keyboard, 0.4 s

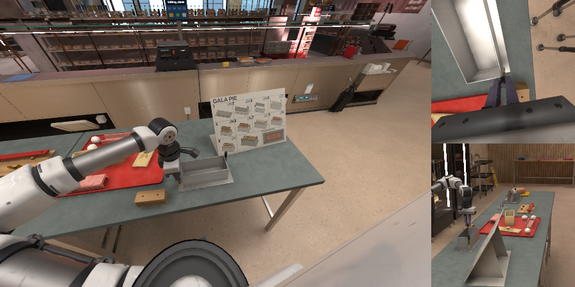R -150 482 327, 1 100 1, 20 1 -98, 12. Base. Camera 1439, 0 69 73, 100 0 0

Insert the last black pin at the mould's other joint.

> z14
